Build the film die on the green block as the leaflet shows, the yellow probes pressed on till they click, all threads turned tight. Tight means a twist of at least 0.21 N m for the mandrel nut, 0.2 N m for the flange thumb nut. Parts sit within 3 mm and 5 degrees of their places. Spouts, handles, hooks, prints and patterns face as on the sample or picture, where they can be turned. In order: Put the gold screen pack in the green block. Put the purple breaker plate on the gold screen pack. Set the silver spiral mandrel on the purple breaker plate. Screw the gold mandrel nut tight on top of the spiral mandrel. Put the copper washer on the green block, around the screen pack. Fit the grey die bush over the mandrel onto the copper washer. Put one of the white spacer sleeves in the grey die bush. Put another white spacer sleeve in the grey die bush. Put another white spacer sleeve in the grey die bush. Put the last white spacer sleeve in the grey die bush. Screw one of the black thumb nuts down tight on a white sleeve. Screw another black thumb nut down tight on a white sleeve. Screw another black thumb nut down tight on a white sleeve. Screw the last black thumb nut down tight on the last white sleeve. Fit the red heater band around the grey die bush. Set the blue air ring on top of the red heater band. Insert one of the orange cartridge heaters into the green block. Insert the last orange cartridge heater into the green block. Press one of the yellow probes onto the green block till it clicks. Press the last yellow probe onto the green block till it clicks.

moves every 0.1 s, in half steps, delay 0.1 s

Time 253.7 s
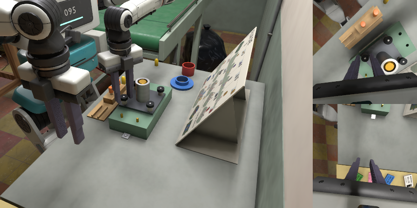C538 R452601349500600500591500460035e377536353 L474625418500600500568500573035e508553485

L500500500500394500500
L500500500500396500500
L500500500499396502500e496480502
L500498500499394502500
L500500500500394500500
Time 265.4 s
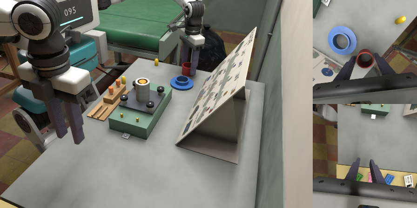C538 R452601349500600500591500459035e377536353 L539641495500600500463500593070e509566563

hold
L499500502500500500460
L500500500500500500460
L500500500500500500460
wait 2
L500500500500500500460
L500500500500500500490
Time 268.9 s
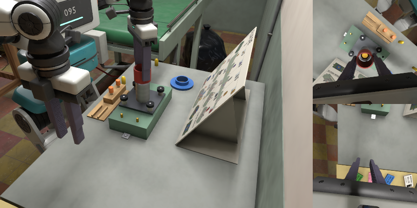C538 R452601349500600500591500459035e377536353 L489606425500600500463500593056e510543497

L500508500
L500508500
L500508500
L500506500
hold
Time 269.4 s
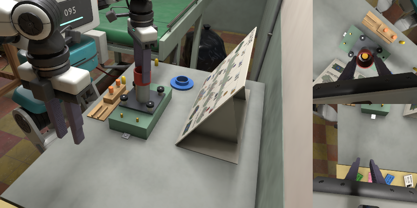C538 R452601349500600500591500459035e377536353 L489608425500600500462500593056e510544497

hold
hold
L500516500
L500534500
L500546500
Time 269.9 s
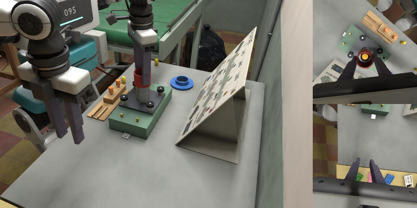C538 R452601349500600500591500459035e377536353 L489612425500600500463500593056e511546497

L500548500
L500548500
L500546500
L500536500
L500522500
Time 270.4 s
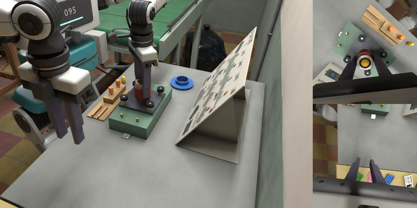C538 R452601349500600500591500459035e377536353 L489624425500600500463500593056e513552496

L500510500
hold
hold
L500500500500500500515
hold
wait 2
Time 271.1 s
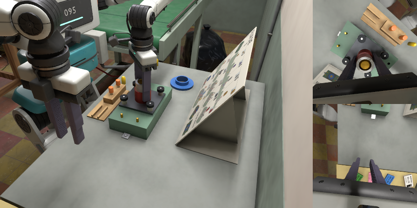C538 R452601349500600500591500459035e377536353 L489625425500600500463500593066e513553496

L500496500
L500478500
L500456500
L500430500
L502414504e489454507
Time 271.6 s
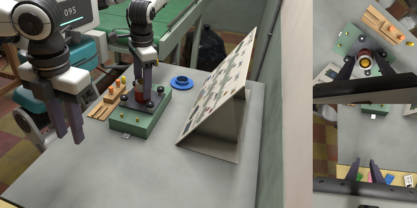C538 R452601349500600500591500459035e377536353 L489619425500600500463500593071e512549497

L510422514
L524446526
L540484546
L552516561
L559534568
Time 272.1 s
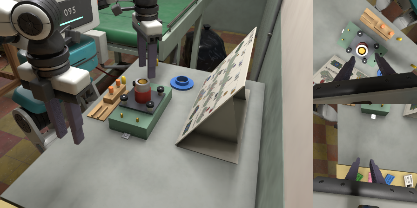C538 R452601349500600500591500459035e377536353 L496605432500600500463501593071e514544508

L560538570
L558540569
L558540569e508520574
L560540570
L560538570
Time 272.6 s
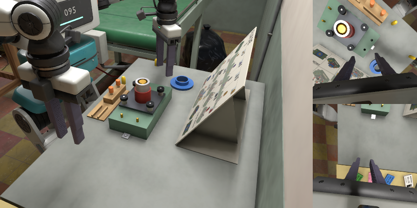C538 R452601349500600500591500459035e377536353 L512616451500600499463500593071e518552529

L560540570
L559540568
L554546562
L545554552
L529552532
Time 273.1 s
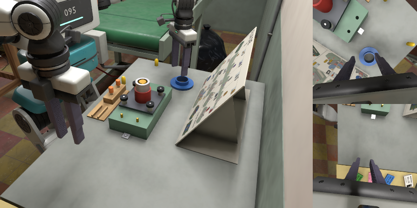C538 R452601349500600500591500459035e377536353 L527628469500600499463500593071e516560545

L512542515
L504524505
hold
hold
hold
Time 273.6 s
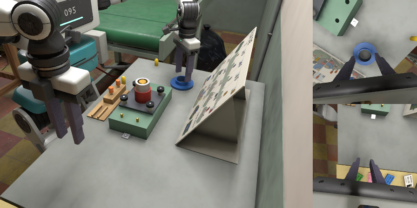C538 R452601349500600500591500459035e377536353 L530635473500600500463500593071e516562546

L498516499
L497530498
L498532499
L500524500e501502494
L500514500
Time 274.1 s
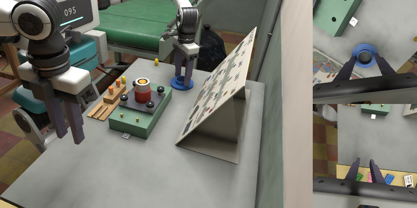C538 R452601349500600500591500459035e377536353 L530641472500600500463500593071e516564546

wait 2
L500498500500500500460
L500500500500500500460
L500500500500500500460
hold
L500500500500500500460
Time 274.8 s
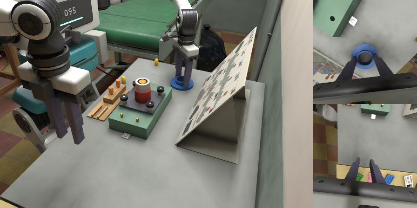C538 R452601349500600500591500459035e377536353 L530642472500600500463500593057e516564546

L500500500500500500490
L500496500500500500490
L498476499500500500490
L496450495
L488424485
L476410474
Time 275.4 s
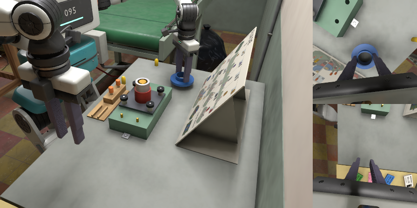C538 R452601349500600500591500459035e377537353 L528632471500600500463500593057e516561545

L464414456
L452426444
L444438435e504462437
L440448430e501462430
L438454426e497464425
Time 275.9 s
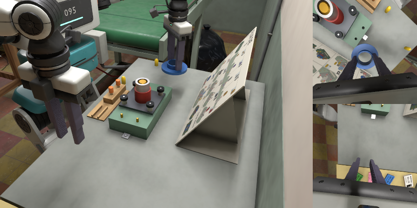C538 R452601349500600500591500460035e377536353 L516613456500600500463500593057e517551531

L437456428e493468425
L437454428e486466423
L438454426
L438456426
L438464429
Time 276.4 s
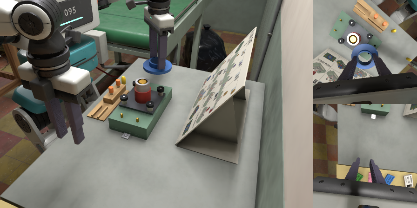C538 R452601349500600500591500459035e377536353 L498601435500600500462500593057e513542509

L448490439
L460520451
L477538472
L490540489
L498526499
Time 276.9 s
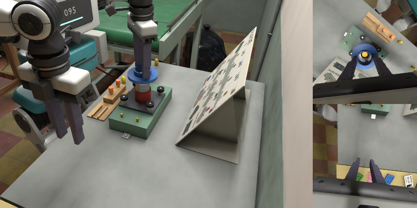C538 R452601349500600500591500460035e377536353 L489605425500600500463500593057e510543497

L500508500
hold
hold
L500502500
L500504500
L500506500
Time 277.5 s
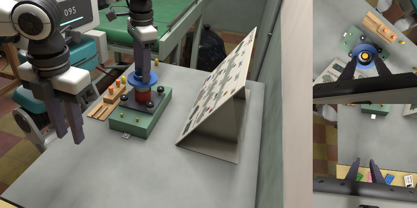C538 R452601349500600500591500459035e377536353 L489607425500600500463500593057e510544497

L500506500
L502508501
L502506501
L500504500
hold
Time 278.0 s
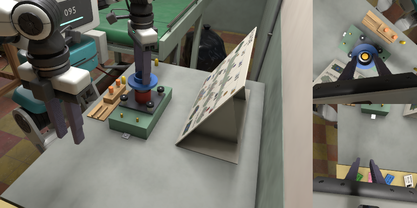C538 R452601349500600500591500459035e377536353 L489609425500600500463500593057e511545497

hold
hold
L500514500
L500528500
L500530500
L500522500
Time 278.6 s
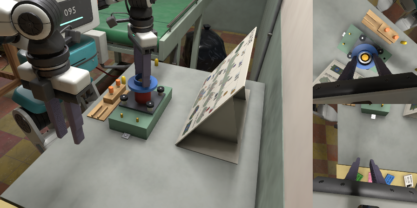C538 R452601349500600500591500459035e377536353 L489613425500600500463500593057e511547497

L500510500
L500502500e499494502
hold
hold
L500500500500500500511
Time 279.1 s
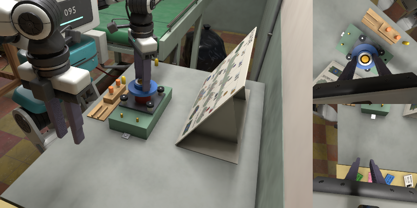C538 R452601349500600500591500460035e377536353 L489615425500600500463500593057e511547497

hold
hold
hold
hold
hold
L500496500
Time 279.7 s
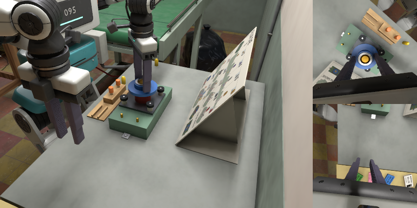C538 R452601349500600500591500460035e377536353 L489615425500600500463500593068e511547497

L500476500
L496452502
L482444510500498500500
L463454522500494500500
L440484536500492500500
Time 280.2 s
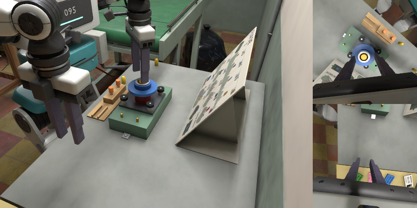C538 R452601349500600500591500459035e377536353 L485605427500600500461500592068e510542498

L423516548500490500500
L413534552502490501500e499490509
L414542550502490501500
L428558544502490501500
L443572535502492501500
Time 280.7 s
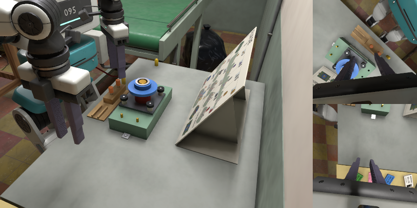C538 R452601349500600500591500459035e377536353 L464614440501600500452501588068e510540499

L463568522
L483556508
L496532502499500502500
hold
hold
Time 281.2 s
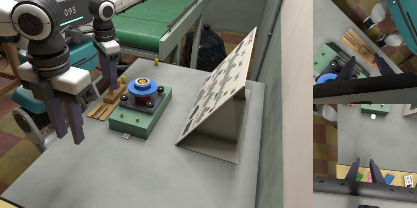C538 R452601349500600500591500460035e377536353 L459626443500600500451500587068e510545496

hold
L500520500500500500463
L500538500
L500540500
L500530500
